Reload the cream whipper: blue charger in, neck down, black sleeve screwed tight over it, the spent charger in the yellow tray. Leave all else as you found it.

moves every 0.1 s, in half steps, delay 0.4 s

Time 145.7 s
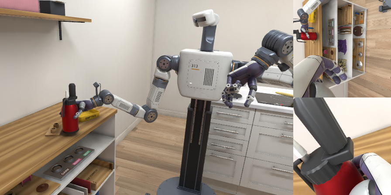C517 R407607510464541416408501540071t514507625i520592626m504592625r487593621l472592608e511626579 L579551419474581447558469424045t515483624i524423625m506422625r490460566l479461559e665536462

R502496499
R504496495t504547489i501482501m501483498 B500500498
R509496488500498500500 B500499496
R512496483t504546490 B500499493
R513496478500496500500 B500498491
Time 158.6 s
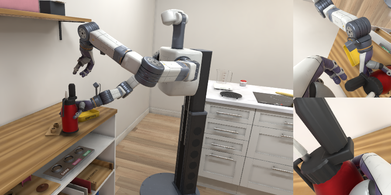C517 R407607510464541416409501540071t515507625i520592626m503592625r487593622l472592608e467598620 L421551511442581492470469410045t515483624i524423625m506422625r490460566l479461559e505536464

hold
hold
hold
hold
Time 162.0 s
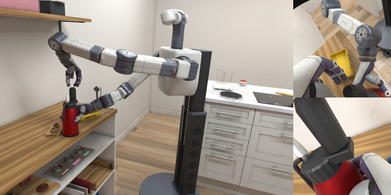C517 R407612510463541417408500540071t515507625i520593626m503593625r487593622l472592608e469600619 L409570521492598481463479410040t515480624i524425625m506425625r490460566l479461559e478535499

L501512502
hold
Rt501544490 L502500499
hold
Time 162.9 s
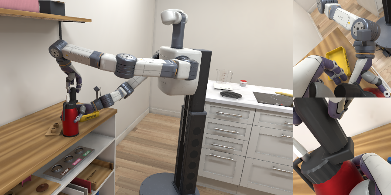C517 R407612510463541417408500540071t515507625i520593626m503593625r487593622l472592608e469600619 L410577521492598481463479410041t515481624i524425625m506425625r490460566l478461560e479537497

Lt503472490i498511496m500511494r500500497l501500497
L503500500500496500500t503466486i498517495m499516493r500500497
L501498502500472500500t503468487r500500497l501499497
L498498501500446500500t504467487i498518495m499519493r500500497
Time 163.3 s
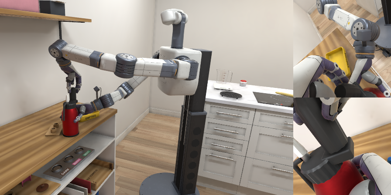C517 R407612510463541417409500540071t515507625i520593626m503593625r487594622l472592608e469600619 L409577521492598481462479410030t515476625i524431626m506431626r490460566l478461560e478537498

L497498500500432500500r500500497l500500498
L497498500501432502500r500500497l500500498e526504448
Rt502544491i501484501r501491500 L498498501500454503500t512467486i497515495l500500498
Lt514466486r500499497l500499498
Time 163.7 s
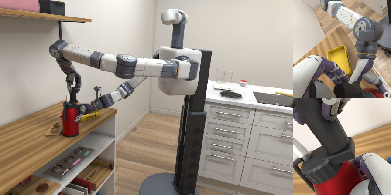C517 R407612510464541416408500540071t514507624i520593626m504593625r487594622l472592608e469600619 L410577521495598480472479406026t513472624i524432625m505430625r490460562l479460556e479538496

Rt502543491
hold
Lt513466486i496516495r499499499l500499499
L500498500500476500500
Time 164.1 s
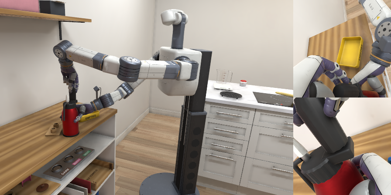C517 R407612510464541416408501539071t515507625i521593626m504593625r487594622l472592608e469600620 L410577521502598480508480402025t509472624i525434625m505431625r491460558l479460553e484539487

L500498500500438500500
L499498498499404498500t506466485m501516493r500498499
R500500500500502500500 L499498498497386500500e539486449
R500500500 L499498498498378501500t501467486m501514494
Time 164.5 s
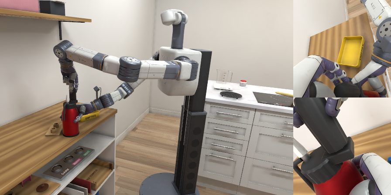C517 R407612510464541416408500540071t515507624i521592626m504593625r487594622l472592608e469600619 L409577521502598480512480403025t516473624i524432625m505433625r490459557l478459552e484539486

L499500498500376500500
L500500497500376500500e520468483
L500500497500376500500
L502500499499376498500
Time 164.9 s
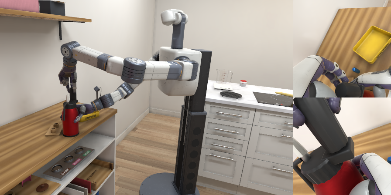C517 R407612510463541416409500540070t515507624i521592626m504593625r487594622l472592608e469600619 L409577521515598486572479434025t519473624i524432625m505433625r490457556l478458551e491538477

L502500499499376498500t501467487
L502500499499376498500e473472540
L503500498499376498500
L503500498500378497500
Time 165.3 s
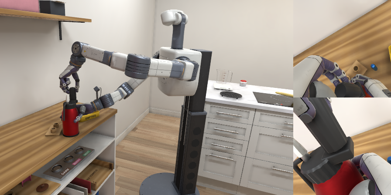C517 R407612510463541416409500540070t515507625i521592626m504593625r487594622l472592608e469601619 L409577520520598502598480508025t518473624i524432625m505433625r490457556l478459551e493532475

L503500498500382497500e462492560
L503500498500412497500t501483495i498509498m501508497
L502500499499454498500t500499500i500499500m500500501
Lt500502500i500498500m500498500
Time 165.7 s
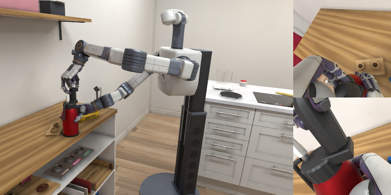C517 R407612510463541416409500540070t515507625i521592626m504593625r487594622l472592608e469600619 L409577520512598517561480577026t516473624i524432625m505432625r490457556l478459551e487528483

Lt501503500i500496500m499496500
L500500500502522499500t501509500i500492500m500491500r500501502l500501502
L498500501502564499500t500508500m501493500r500500504l500501504
L498498501500600500500t499505500i500497500m502497500r500501503l500501503e530502450
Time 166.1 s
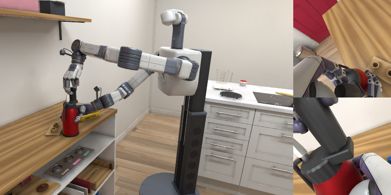C517 R407612510463541417409500540071t515507625i521592626m504593625r487594622l472592608e469600619 L409577521505598520527480594029t515475625i524431625m505431626r490457556l478459551e484528490

L500498500500616500500t499500500i500501500r500503504l501502503
L500498503500622500500r500503504l501502503
L498500504500624500500e531518457
L499500506501624502500t500499500r500500502l500500502
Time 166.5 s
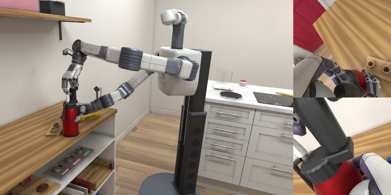C517 R407612510463541417409500541071t515507625i521592626m504593625r487594622l472592608e469600619 L409577521512598517558479579045t516483625i524423626m505424625r490458559l478460555e487528485

L501500504501624502500r500500502
L502500503501624502500l500500501
L502498503501622502500r500500502l500500501e491526504
L502500503500622500500r500499501
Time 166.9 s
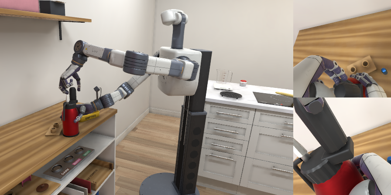C517 R407612510463541417409500540071t515507625i521592626m504593625r487594622l472592608e469601619 L409577521521598502597479512043t515482625i524425626m506424625r490461563l479462558e492531477

L502500503500624500500r500499501
L502502503500624500500
L504500502501624502500
L504500502500624500500e454492576
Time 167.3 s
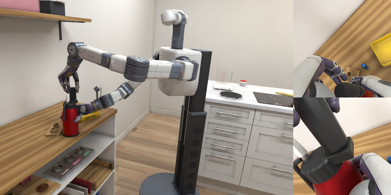C517 R407612510463541417409500541071t515507625i521592626m504593625r487594622l472592608e469601619 L409576521517598488581479445042t515482625i524425626m506424625r490461565l478461559e492536475

L506500501500622500500
L503498500500594500500t500488500i500512500m500512500
L503498500500554500500t500495499i499503499m500503499
Lt501483496i499509498m500508497r500500498l501499499
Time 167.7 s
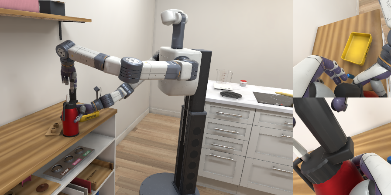C517 R407612510463541417409500541070t515507625i521592626m504593625r487594622l472592608e469600619 L410577521501598479504479402042t515482625i524425626m506424625r490460566l478461559e483539488

Lt502472490i498512496m499511495r500500497l501499497
Lt503465486i498517495m499516494r500500497
Lt503468487r500500497l501500498
L498498501498476501500t504467487i498516495m500516494r500500497l500500498
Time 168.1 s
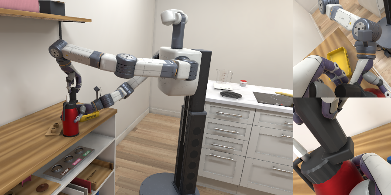C517 R407612510463541417409500541071t515507625i521592626m504593625r487594622l472592608e469600619 L410577521492598482462480410029t515475624i523431625m506430624r490460566l478461559e479537497

L497498500498434501500r500500497l500500498
L496498498498398501500r500500497l500500498e542510422
Rt502543491i500485501m501484498r500490501 L498500497500380500500r500500497l500499498
L497500500500378500500e550494426
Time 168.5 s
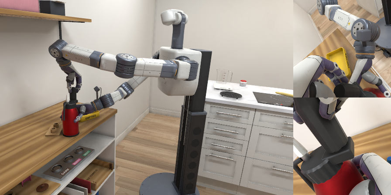C517 R407612510463541417409500541070t515507625i521592626m504593625r487594622l472592608e469600619 L410577521492598481463480409026t515473624i523433625m505431624r490460562l479460556e479537498

L497500500500378500500
L496498498500378500500i498516495r500499498l500499498
Rt502542491r500491500 L498500497500376500500
L499500496500376500500e519468481
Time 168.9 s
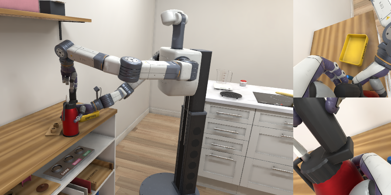C517 R407612510463541417409500541071t515507625i521593626m504593625r487594622l472592608e469601619 L409577521508598481536479409026t515473624i524433625m506431624r490460558l479460553e487539482

L499500496500374500500r499498499
L499500496499374498500
L500500497499374498500e485470526
L502500496500376497500
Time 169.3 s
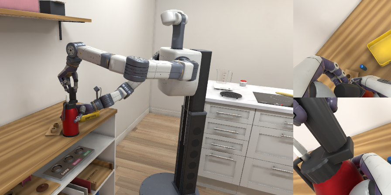C517 R407612510463541417409500540071t515507625i521593626m504593625r487594622l472592608e469601619 L409577521518598491587479455026t515473624i524433625m506431624r491459556l478459551e492536476

L502500496502376499500e470474547
L503500498502376499500
L503500498499378498500
L504500499499406498500t502483495i499508498m500508498
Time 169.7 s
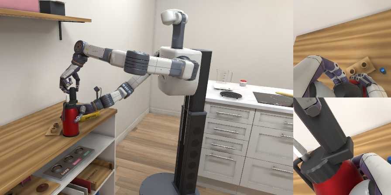C517 R407612510463541417409500541071t515507625i521593626m504593625r487594622l472592608e469600619 L409576521518598509588480543026t515473624i524433625m506431624r490457556l478459551e491529478

L503500500500448497500t501500500i500500501m500501500
Lt500502500i500498500m500498500
L502500499502500499500t500504500i500496500m500496500
Lt500508500i500493500m500492500r500501502l500501501
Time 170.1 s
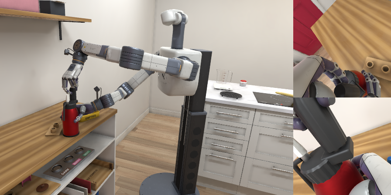C517 R407612510463541417409500541071t515507624i521592626m504593625r487593622l472592608e469600619 L409576520506598519533480592026t515473624i524433625m506431624r490457556l478459551e485527489

Lt500508500i499492500m500495501r500503503l501503503
Lt500504500i499497500m500499501r500502506l501502505
Lr500501504
Lt500499500i500501500m500501500l500500502
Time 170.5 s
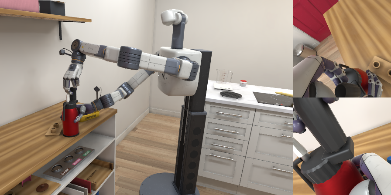C517 R407612510463541417409500541071t515507624i521592626m504593625r487593622l472592608e469601619 L410576520506598520526479594033t515477624i524429625m506428624r490457556l478459551e484527490

L498500501r500500502l500499503
hold
Lr500500502l500500502
Lr500500502l500500501
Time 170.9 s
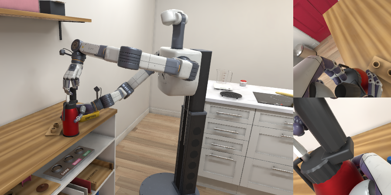C517 R407612510463541417409500541071t515507624i521592626m504593625r487593622l472592608e469601619 L410576520506598520526479594043t515483624i523425625m506425625r490460562l479461556e484527490

Lr500500502
Lr500500502l501500501
L498498501500506500500
L498498501500542500500e515496476
L497498502500584500500
L498500501500612500500e536504444
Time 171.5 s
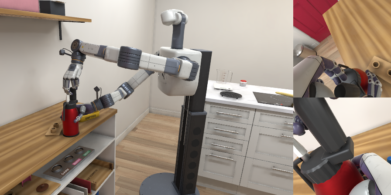C517 R407612510463541417409500541071t515507624i521592626m504593625r487593622l472592608e469601619 L409577521506598520526479594042t515482624i523425625m506425625r490460565l478460559e484527490

L498500501501620502500
R500498500 L498500504501622502500e533518451
L499500506501622502500
L499500506501622502500
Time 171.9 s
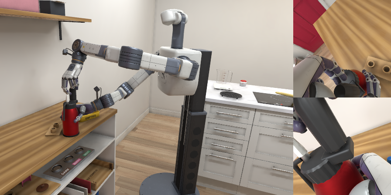C517 R407612510463541417409500541071t515507624i521592626m504593625r487593622l472592608e469600619 L409576521511598518550479584042t515482624i523425625m506425625r490460566l479461559e486527486

L501500504501624502500e508528484
L501500502500624500500
L502500503500624500500
L502500503500624500500
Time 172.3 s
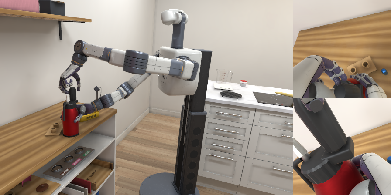C517 R407612510463541417409500541071t515507624i521592626m504593625r487593622l472592608e469600619 L409576521521598504595479522042t515482624i523425625m506425625r490460566l479461559e492530477

L502500503501624502500
L504500502501622502500e461508554
Re497498500 L504500502500624500500
L504500502498622501500
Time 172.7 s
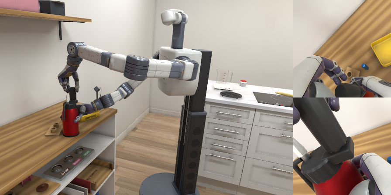C517 R407612510463541417409500541071t515507624i521592626m504593625r487593622l472592608e469600619 L409576521518598488581479445042t515482624i523425625m506425625r490460566l479461559e491536476

L504498502500612500500t500495500i500505500m500506500
L504500499500574500500t500488500i500511500m500511500
L502498499499534498500i500511500m500510500
L502500499497508500500t500501500i500504500m500505500
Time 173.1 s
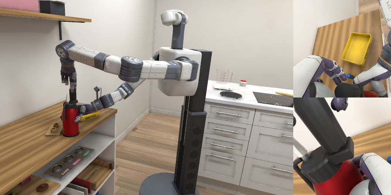C517 R407612510463541417409500541071t515507624i521592626m504593625r487593622l472592608e469600619 L409576521501598479504479402042t515482624i523425625m506425625r490460566l479461559e482538490

L502500499t500496499m500503499
Lt501484496i499505498m500506497r500499498l500500498
L499500498500492500500t501476493i499509497m500509496r500500497
L498500501500456500500t501482495i499507498m500508497r500500497l501500497
